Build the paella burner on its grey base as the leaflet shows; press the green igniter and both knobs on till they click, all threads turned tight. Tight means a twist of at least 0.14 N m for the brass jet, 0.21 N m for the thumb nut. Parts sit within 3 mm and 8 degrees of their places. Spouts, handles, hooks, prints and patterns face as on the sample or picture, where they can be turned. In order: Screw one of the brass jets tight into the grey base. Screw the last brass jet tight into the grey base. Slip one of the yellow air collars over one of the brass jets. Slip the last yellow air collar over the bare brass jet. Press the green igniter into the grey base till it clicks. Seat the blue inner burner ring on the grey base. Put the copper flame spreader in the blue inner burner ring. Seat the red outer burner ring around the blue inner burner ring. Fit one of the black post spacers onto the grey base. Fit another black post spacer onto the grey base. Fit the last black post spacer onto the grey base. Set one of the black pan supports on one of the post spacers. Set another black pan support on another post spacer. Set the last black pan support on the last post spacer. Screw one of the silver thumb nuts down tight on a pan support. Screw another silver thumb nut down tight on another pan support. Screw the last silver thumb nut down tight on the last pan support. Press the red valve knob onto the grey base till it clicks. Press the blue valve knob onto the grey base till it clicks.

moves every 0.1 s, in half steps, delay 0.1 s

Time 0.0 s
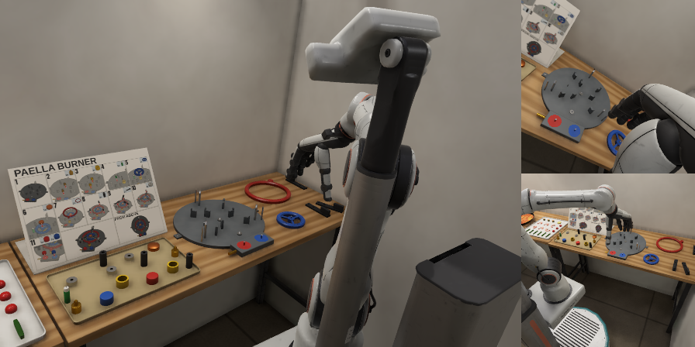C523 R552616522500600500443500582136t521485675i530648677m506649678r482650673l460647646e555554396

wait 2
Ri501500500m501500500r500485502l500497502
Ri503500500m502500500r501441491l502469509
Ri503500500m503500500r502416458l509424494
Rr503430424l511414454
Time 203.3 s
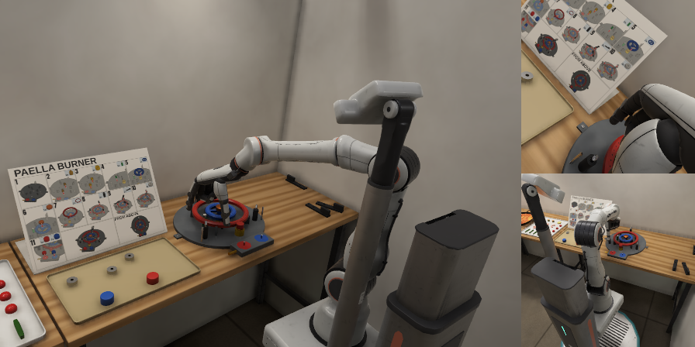C523 R477660544494600497412496548083t522493677i522633678m508562606r486557594l469556584e593579471

R568496542500506500500t499509499i499490499
R581498551500506498500t500510500i500489500
R589498554502508498500t500511500i500489500
R591502554500508496500t500511500i500487500
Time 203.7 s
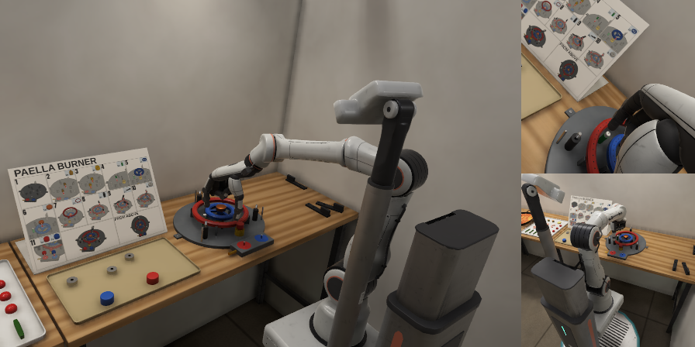C523 R490660552494600498414496551066t521504677i521621678m508562606r486557594l469556584e595579467

R589500554500508496500t500510500i500489500
R590500556502508496500t500510500i500495500
R590500556502508496500t500510500i500497500
R590500556500508496500t500499500i500498500l501500500
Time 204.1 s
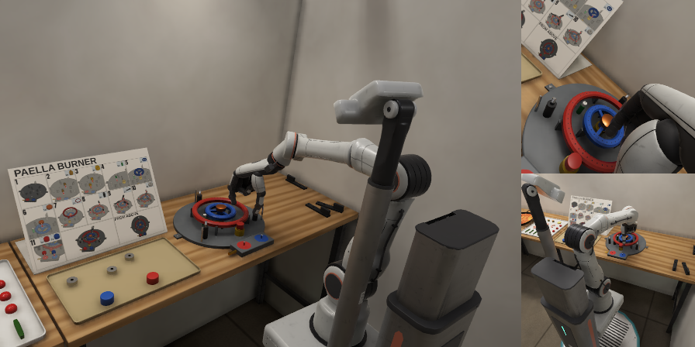C523 R509660564494600498417496556047t522517677i521608678m508562605r486557594l469556584e594580462

R590500556500508496500t500503499i500492499m500500498r500500498l501500499
R590500556502508496500t500502500i500499500m501500500r500501500l501500500
R590500556502508496500t500506500m500500501r500500501
R587500554500508496500i500504500r500500501
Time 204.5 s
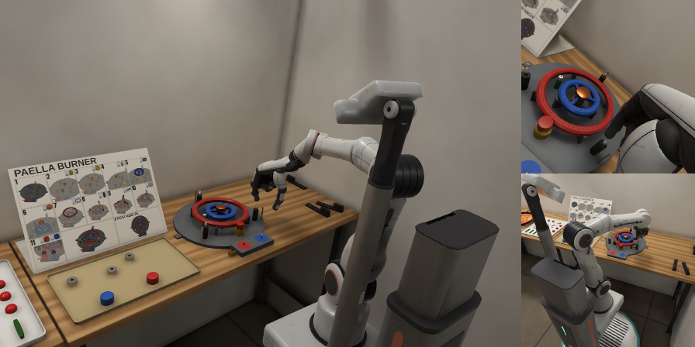C523 R529660576495600499421497561040t522522676i522604678m509562604r486557593l470556584e589580462

R587500554500508496500i500501500
R590500556502508496500
R590500556502508496500
R590500556500508496500
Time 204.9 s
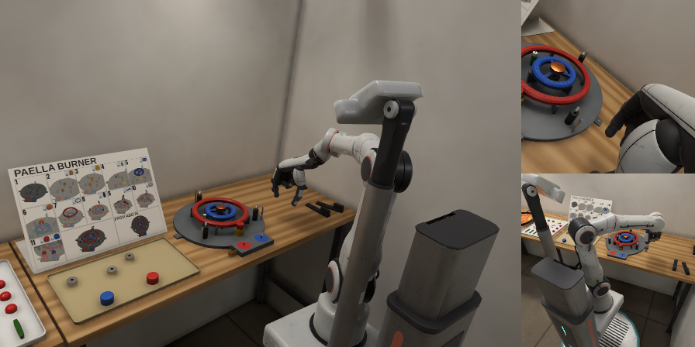C523 R548660587496600500424497565038t522525677i522607678m508562606r486557594l470556584e586579469

R590502556500508496500
R590500556502508496500
R587500554502508496500
R587500554502506496500
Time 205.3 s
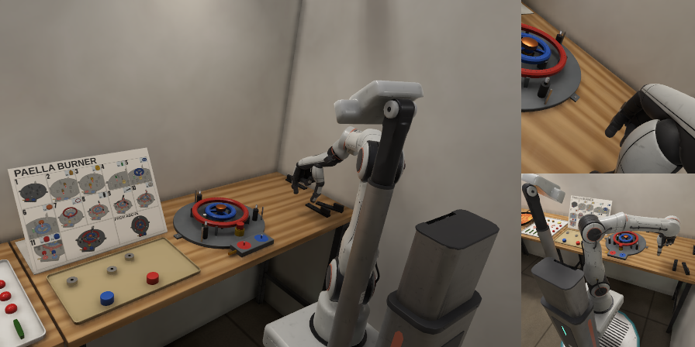C523 R567660599497600500428498569038t522525677i522607678m508562606r486557594l470556584e585578479

R585506552500506496500
R583512551500508498500
R564528540502506498500
R540544524502504498500
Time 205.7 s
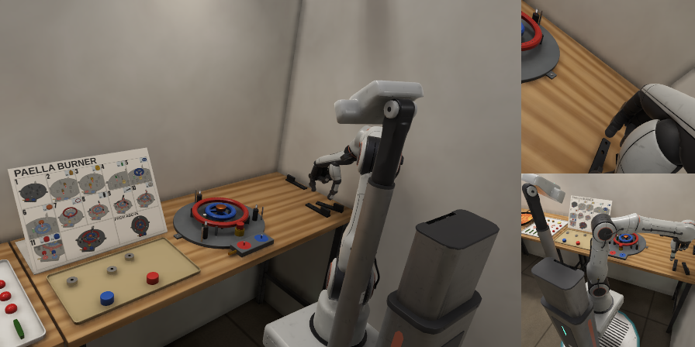C523 R586661611498600499432499573038t522525677i522607678m508562606r486557594l470556584e588579492

R517544510
R504534504
R500518500
hold
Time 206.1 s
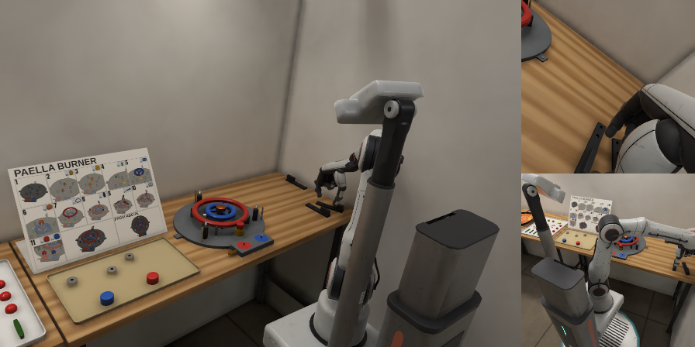C523 R592670614499600500433499574038t522525677i522607678m508562606r486557594l470556584e591581497

hold
hold
R498498498
hold
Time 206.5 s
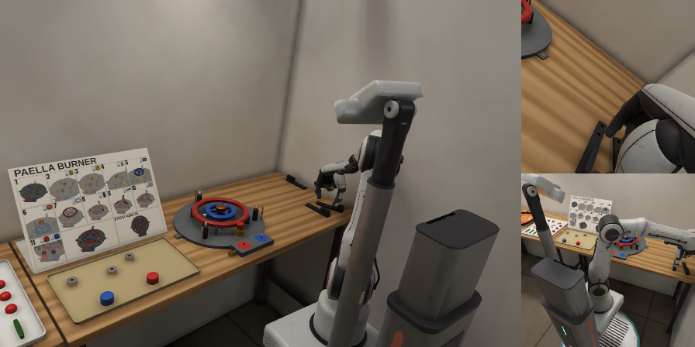C523 R592671614499600500433499574038t522525677i522607678m508562606r486557594l470556584e590581497

R498498496
hold
R498498498
hold
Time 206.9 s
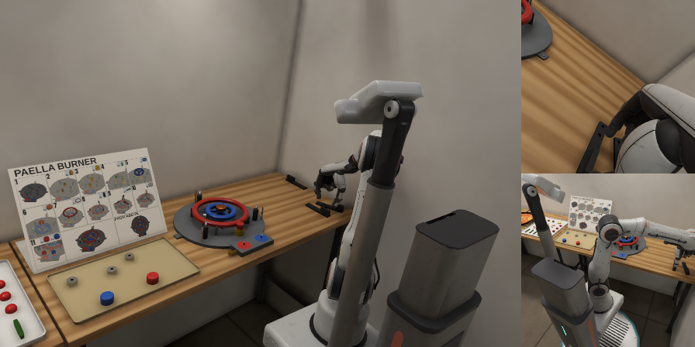C523 R592670614499600500433499574038t522525677i522607678m508562606r486557594l470556584e590580497

hold
R502510498
R502522498
R502536498
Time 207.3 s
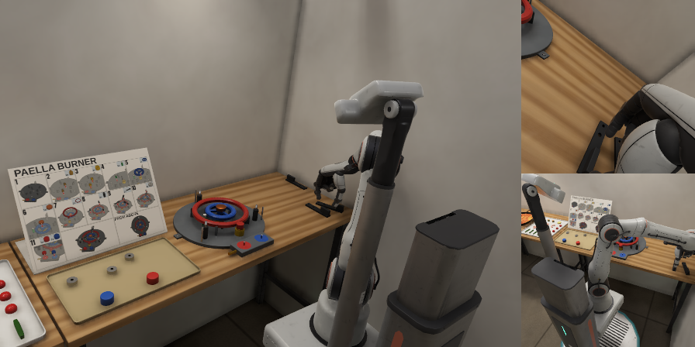C523 R592672614499600500433499574038t522525677i522607678m508562606r486557594l470556584e590580497

R502542498t500503500i500498500
R502536498t500509500i500492500
R500524500t500513500i500488500
R500512498t500512500i500488500
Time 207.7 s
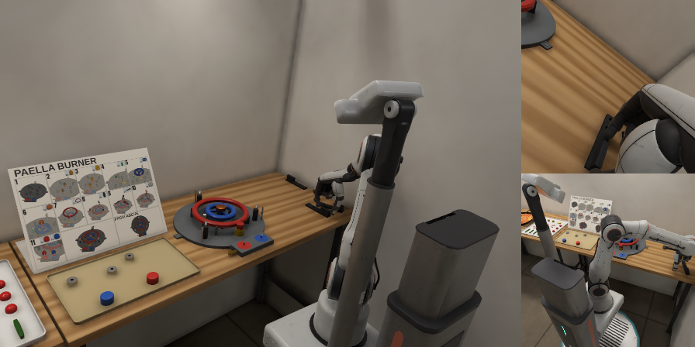C523 R592680614499600500433499574030t522531677i522603678m509562606r486557594l470556584e591581499

Rt500499500i500488500
Rt500503499i500496499m500500499r500500499
Rt501513496i502487496m500500496r500501496l500500497
Rt502526494i503481494m500499495r500500496
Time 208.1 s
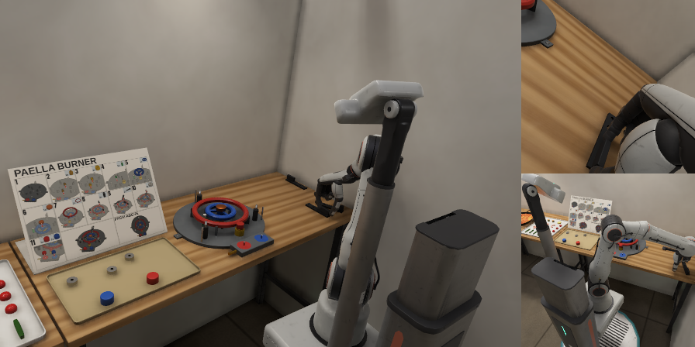C523 R592681614499600500433499574024t522534677i522596678m509562604r486557593l470556584e591581500

Rt502527493i503478493m500500495r500500496l501501496
Ri503477493m500500495r500500496l501501496
Rm500500496r500500496
Rm500500496r500501496l500501497
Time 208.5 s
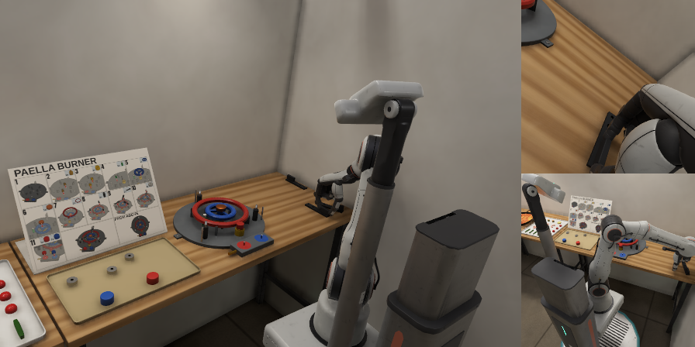C523 R592681614499600500433499574022t522536676i522596678m509562598r486557588l470557579e591581500

Rm500500496r500501496l500501497
Rm500500496r500501496l500501497
Rm500500496r500501496l500501497
Rm500501496r499501497l500501497
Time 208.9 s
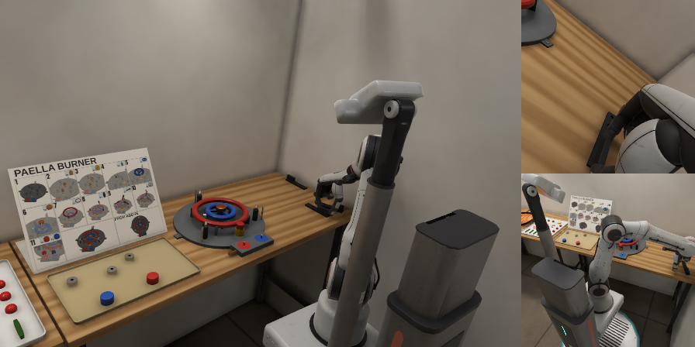C523 R592681614499600500433499574022t522536676i523596678m509562593r486558583l470558575e591581500

R502496500
Rm500502498r499502498
hold
hold
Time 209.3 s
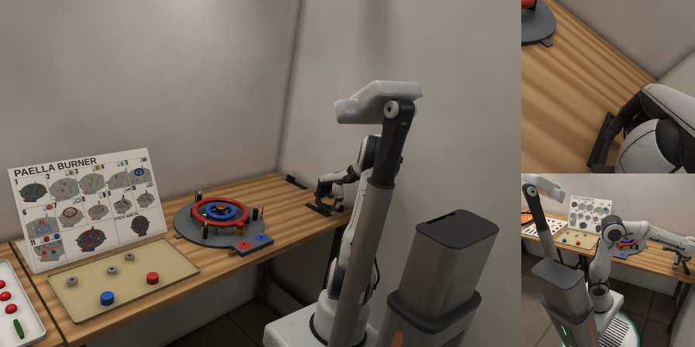C523 R592681614499600500433499574023t522536676i523596678m509564589r485560580l469559573e591581500

R498486498
R500472498
R500448498
R498428498
R486416497
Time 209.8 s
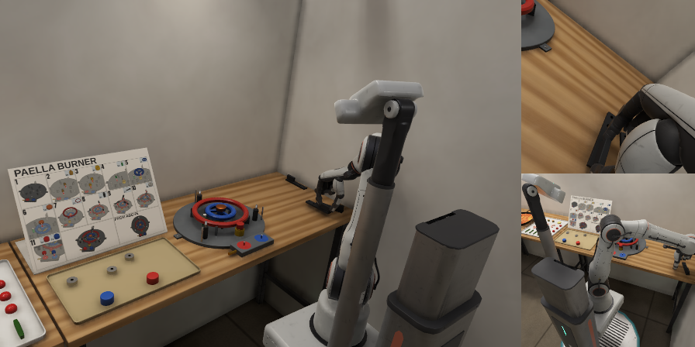C523 R592674614499600500433499574023t522536676i523596678m509564589r485560580l469559573e590580497

R467418493
R438440486
R414460480
R399482475
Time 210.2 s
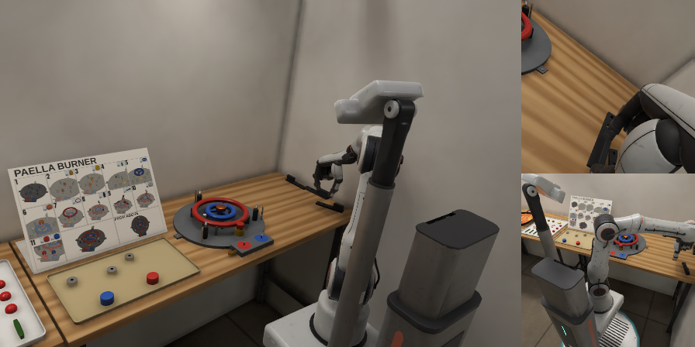C523 R585660613499600500433499574023t522536676i523596678m509564589r485560580l469559573e588579492

R395494475
R395500475
R395498475
R393496476
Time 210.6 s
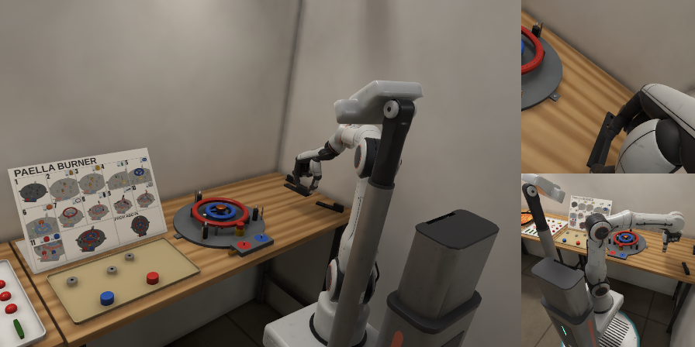C523 R563658608500600500433500574023t522536676i523596678m509564589r485560580l469559573e585578485

R393498476502498502500
R397498477
R395498475
R395498475t503525493r500501499
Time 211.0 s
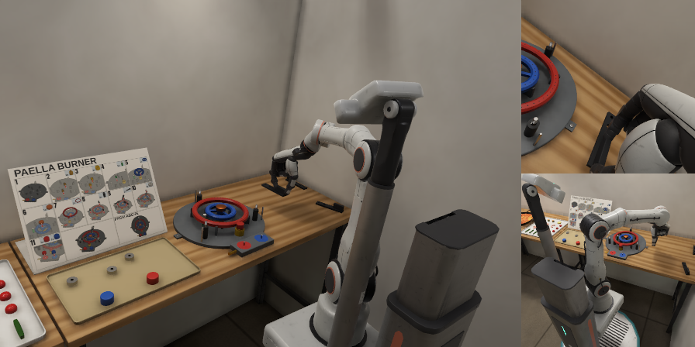C523 R540658603500600500432500574023t522536676i523596678m509564589r485560580l469559573e584578481

R393498476
R395498475
R395496475
R395496477
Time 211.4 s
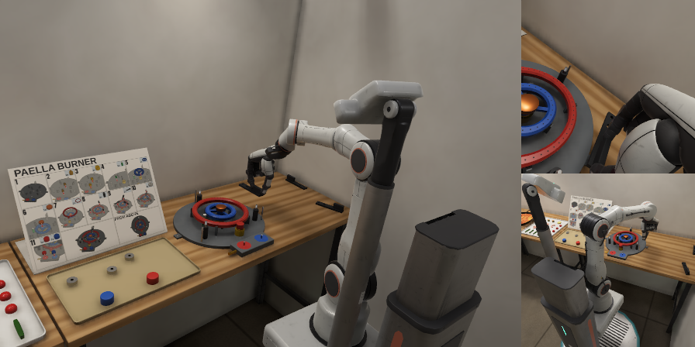C523 R517658598500600500432500574023t522536676i523596678m509564589r486561580l469559573e583578483

R395498477
R397498477
R399498477500498502500
R408498478
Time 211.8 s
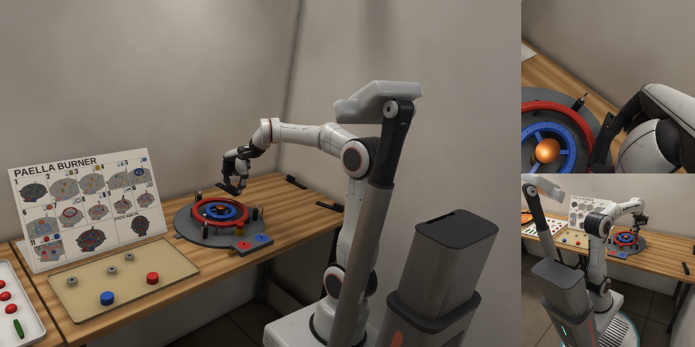C523 R493658593500600500432500574023t522536676i523596678m509564589r486561580l469559573e578579488

R420498481
R447498489
R469496493
R490496497
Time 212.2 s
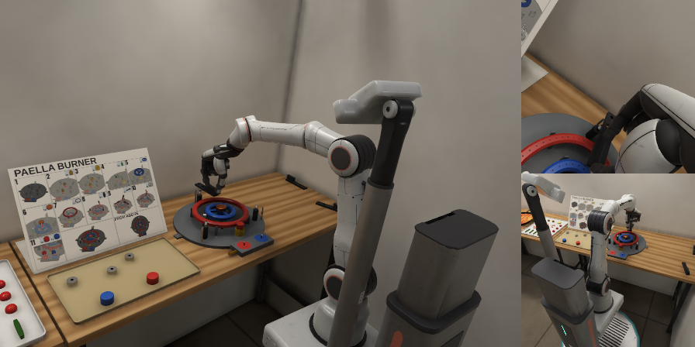C523 R476659589501600500432501573023t522536676i523596678m509564589r486561580l469559573e571581493

hold
hold
R502496500
R502496500502500502500
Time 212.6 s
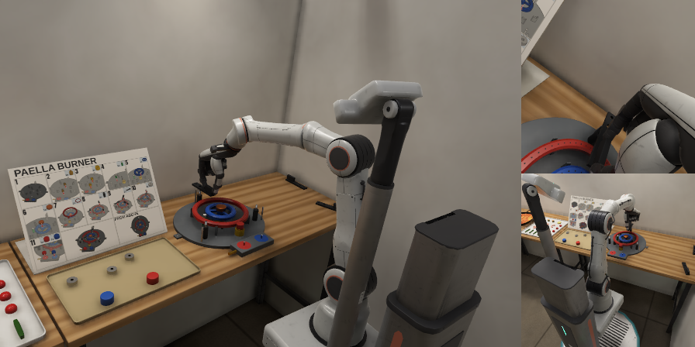C523 R474659589500600500432500573023t522536676i523596678m509564589r486561580l469559573e571581493

R504502502502498502500
R508508501502496504500
R508512503502496504500
R506510501
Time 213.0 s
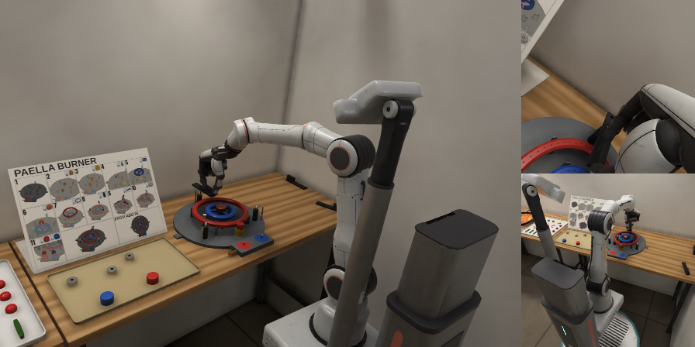C523 R474660589499600501431498572023t522536676i523596678m509564589r486561580l469559573e571581493

R504510500500498502500
R502508500
hold
hold
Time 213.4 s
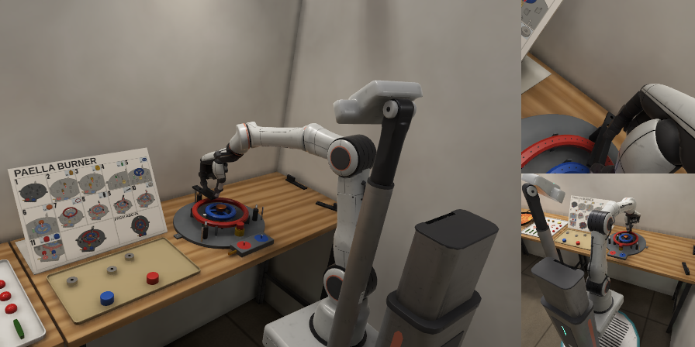C523 R475663590498600501430497571023t522536676i523596678m509564589r486561580l469559573e571581493

hold
R502502498
R502508498
R502512500
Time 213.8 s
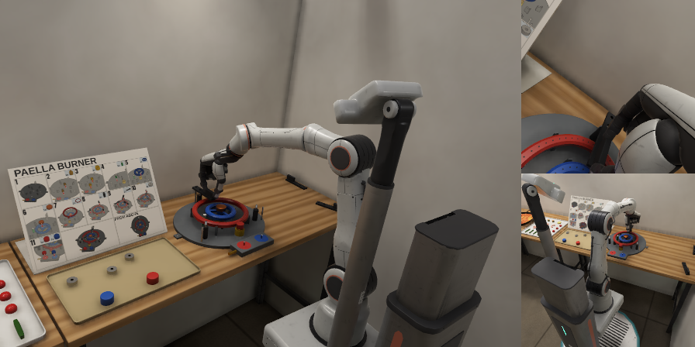C523 R475664590498600501430497571023t522536676i523596678m509564589r486561580l469559573e571581493

R502512500
R502508500
R502508500
hold
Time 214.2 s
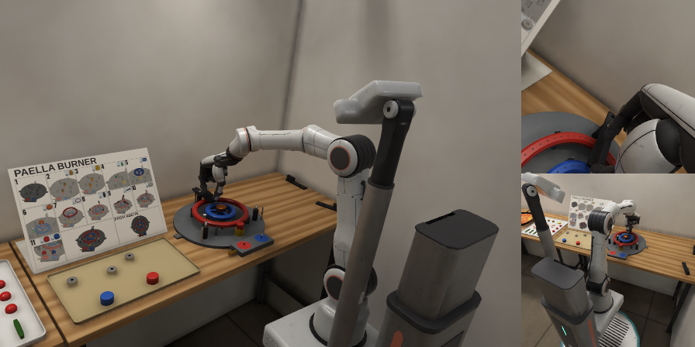C523 R475666590497600502430497571023t522535676i523595677m509564589r486561580l469559573e571581493

hold
Rt504526494i502478494
hold
hold
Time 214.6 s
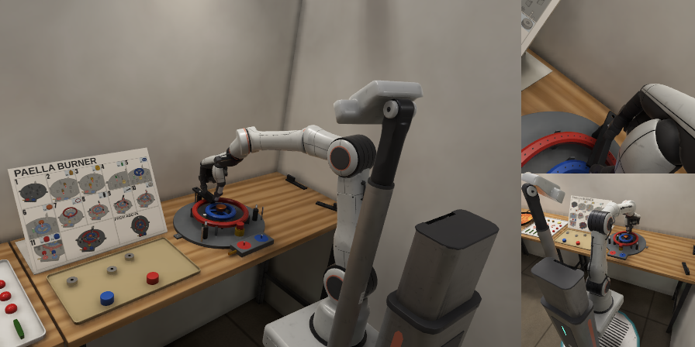C523 R475666590497600502430496571024t522534677i522594677m509564589r486561580l469559573e571581493

R502494500t503528493
R502486500
R502478500
R502470500
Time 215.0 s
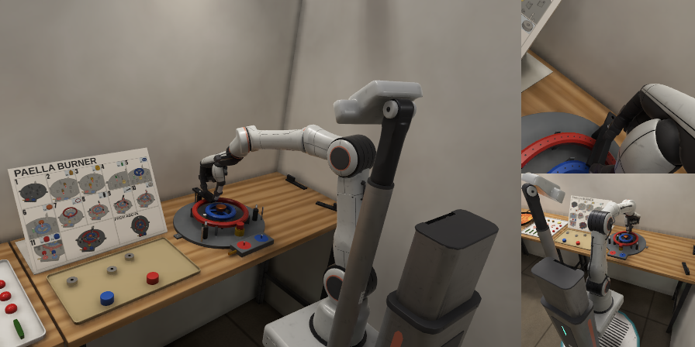C523 R475665590497600502430497571023t523536677i522596678m509564589r486561580l469559573e571581493

R502468500t502525493
R502474500
R502486500
hold
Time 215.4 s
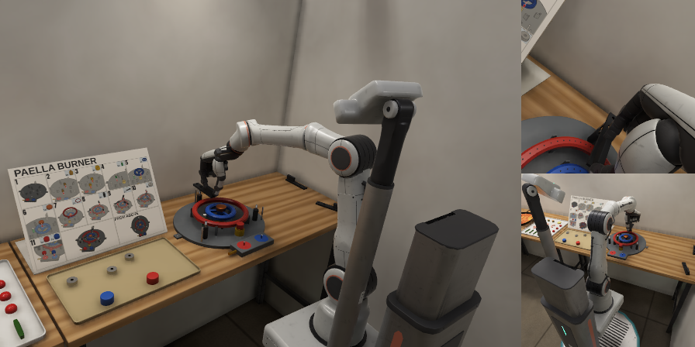C523 R475660590497600502430497571023t523536677i521596678m509564589r486561580l469559573e572580493

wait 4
R504498498
hold
hold
hold
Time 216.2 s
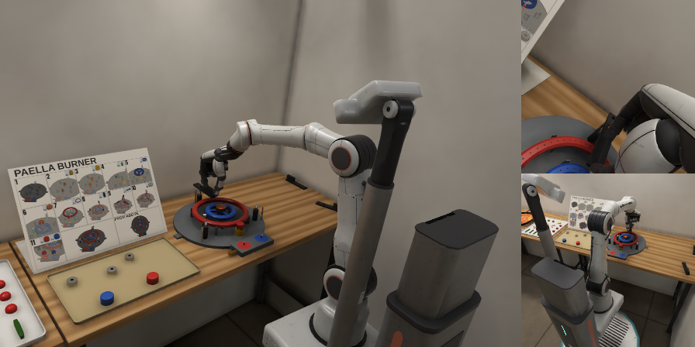C523 R475660590497600501430497571023t523536677i521596678m509564589r486561580l469559573e572580492

R502498500500498500500
R502502498500496498500
R502504498500494498500
R502506498t501525493i504476493
R502506500500498500500
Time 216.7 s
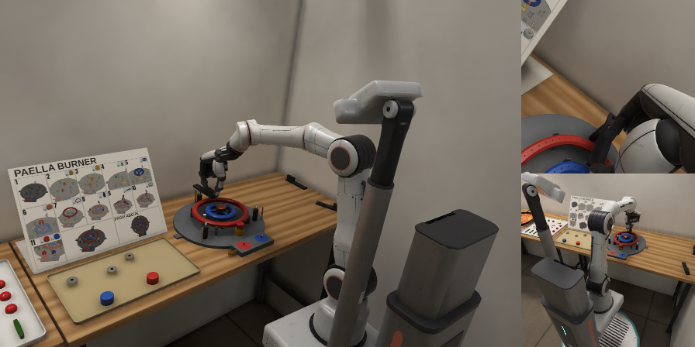C523 R475661589499600501427498569023t523536677i521596678m509564589r486561580l469559573e571581493

R502506500
R502502500
hold
hold
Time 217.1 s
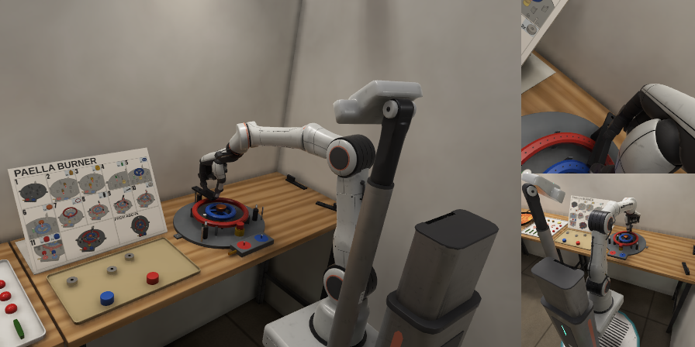C523 R475663590499600501427499568023t522536677i522596678m509564589r486561580l469559573e571581494

hold
R502502498
R502508498
R502512498
R502512500
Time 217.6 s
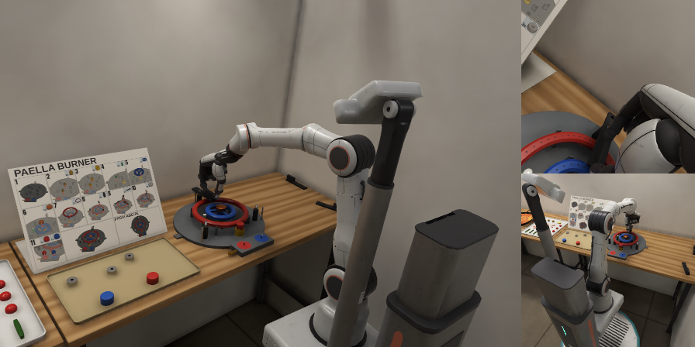C523 R475664589499600501427499568023t522536677i522596678m509564589r486561580l469559573e571581494

R502510500
R502506498
hold
hold
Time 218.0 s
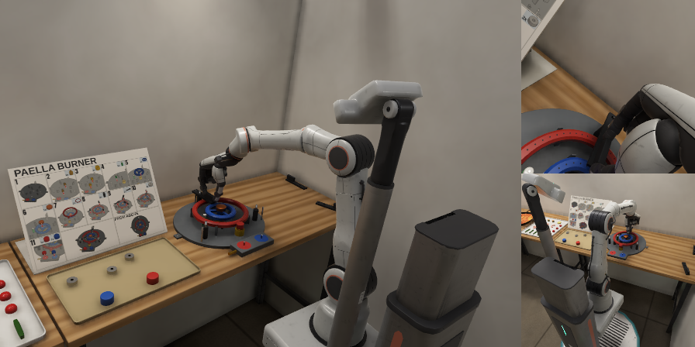C523 R475667589499600501427499569023t522536677i522596678m509564589r486561580l469559573e570581494

R502490500
R502482500
R502472500
R502470498
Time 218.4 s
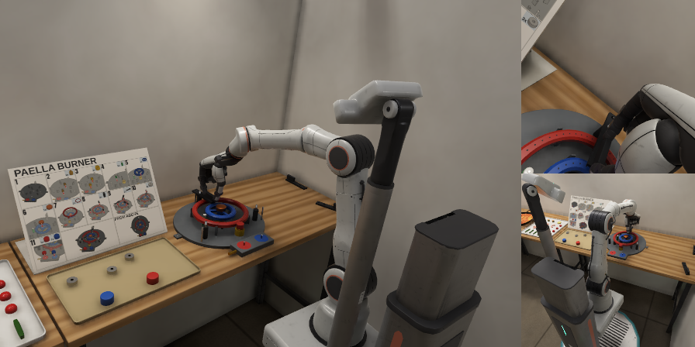C523 R475665590499600501427499569023t522536677i522596678m509564589r486561580l469559573e571581494

R502472498
R502476500
R502484500
hold
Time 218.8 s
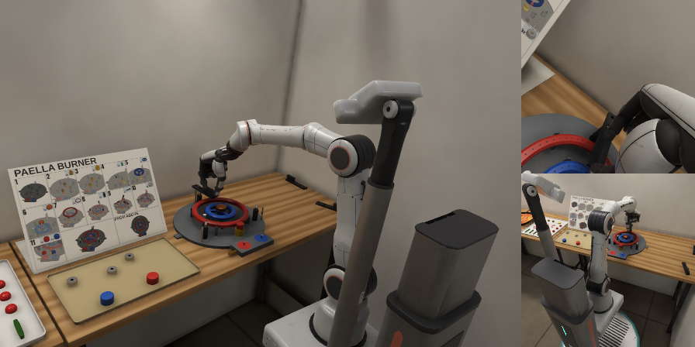C523 R475660589499600501427499568023t522536677i522596678m509564589r486561580l469559573e571581493

hold
R502500500498502500500
R502502502498504500500
R502504502
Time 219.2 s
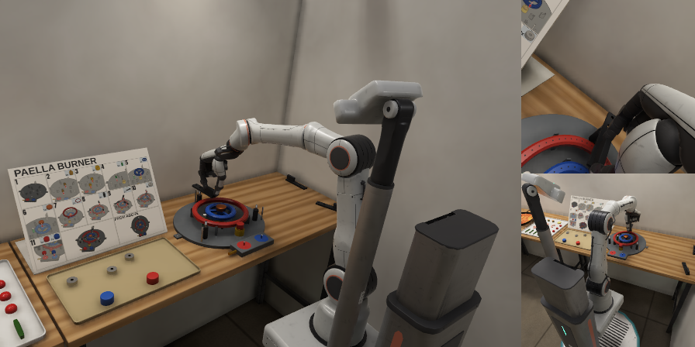C523 R475660589499600500428500569023t522536677i522596678m509564589r486561580l469559573e571581493

R502504500502502502500
R502506500
R502506500500502500500
hold
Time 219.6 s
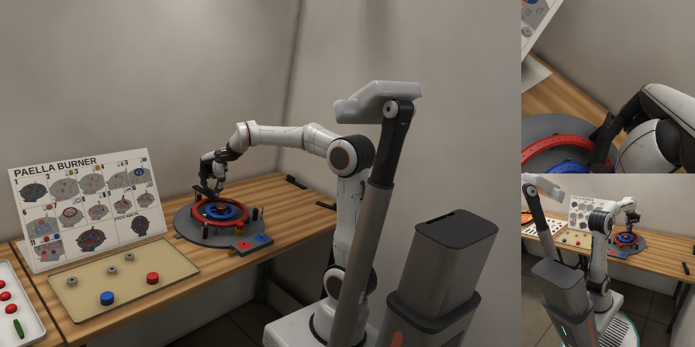C523 R475662590499600500429499570023t522536677i522596678m509564589r486561580l469559573e571581493

hold
hold
R502502500
R502508500
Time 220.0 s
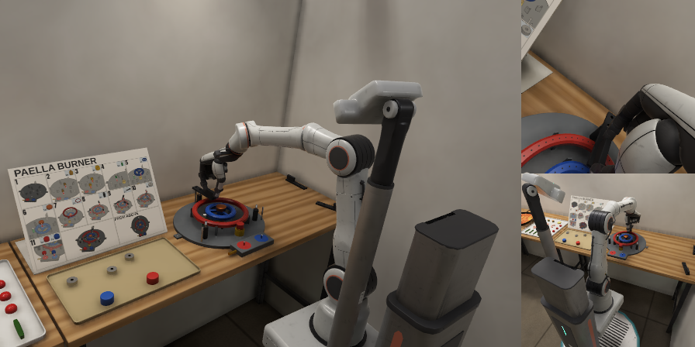C523 R475663590499600500429499571023t522536677i522596678m509564589r486561580l469559573e571581494

R504512498
R504512498
R502510500
R502508500
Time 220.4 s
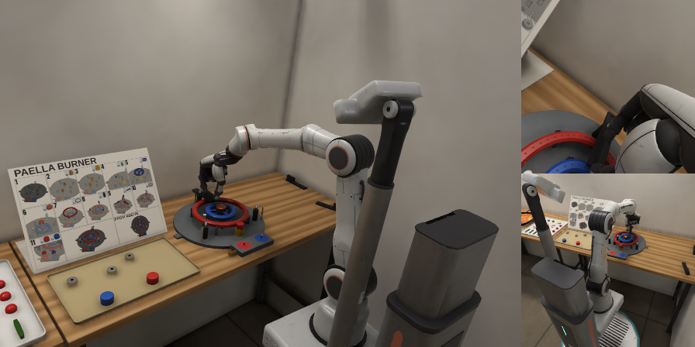C523 R475666590499600500429499571023t522536677i522596678m509564589r486561580l469559573e570581494

hold
hold
hold
hold
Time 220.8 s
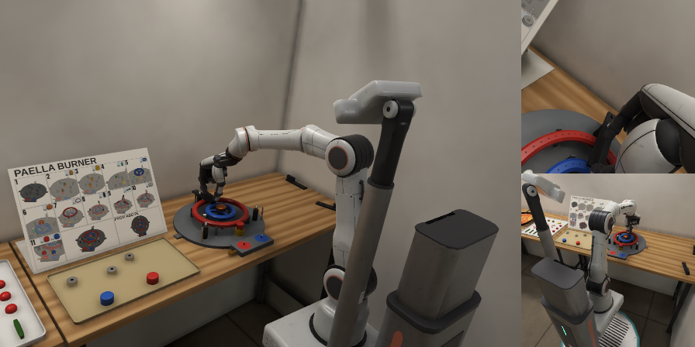C523 R475667590499600500429499571023t522536677i522596678m509564589r486561580l469559573e570581494

hold
R502488500
R502480500
R502472500
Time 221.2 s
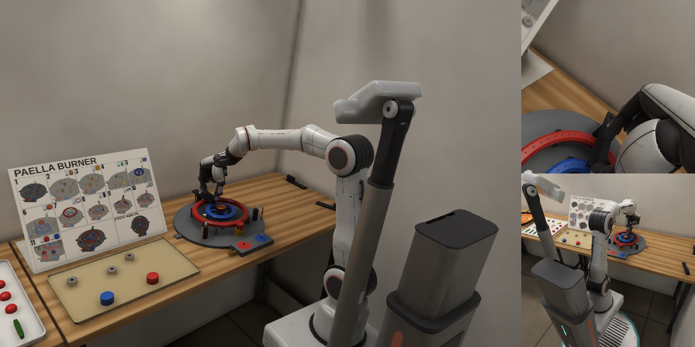C523 R475666590499600500429499571023t522536677i522596678m509564589r486561580l469559573e570581494

R502470500
R502472500
R502478498
R502486498
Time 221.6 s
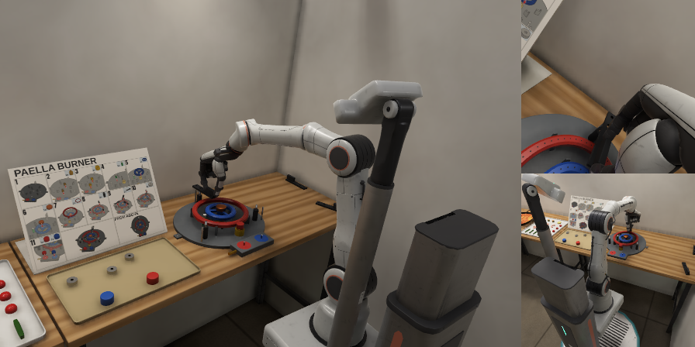C523 R475661590499600500429499571023t522536677i522596678m509564589r486561580l469559573e571581494

hold
R502496500
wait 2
R502500498
R502504496502502502500
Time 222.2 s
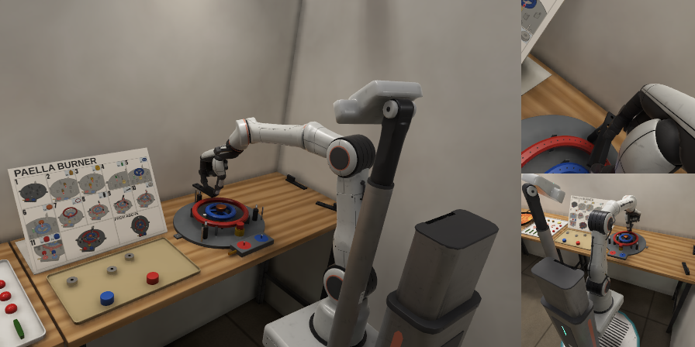C523 R475660590499600500429499571023t522536677i522596678m509564589r486561580l469559573e571581493

R502506496
R502506496
R502508498
R502506500
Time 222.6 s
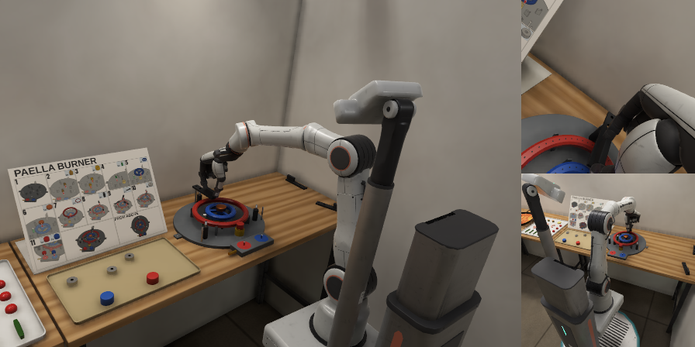C523 R475662589499600501430498571023t522536677i522596678m509564589r486561580l469559573e571581493

hold
hold
hold
R502502498
R502508498
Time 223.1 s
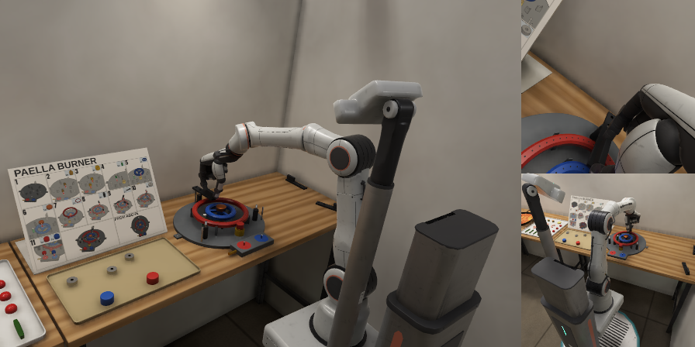C523 R475663590499600501430498571023t522536677i522596678m509564589r486561580l469559573e571581493

R502512498
R502512500
R504510500
R504506500
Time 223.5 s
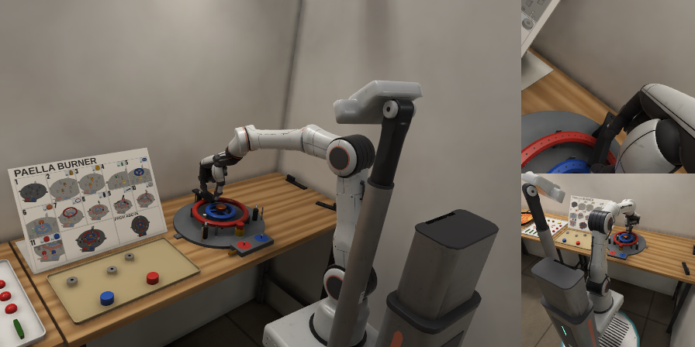C523 R475666589499600501430499571023t522536677i522596678m509564589r486561580l469559573e571581494

R502500498
hold
hold
hold
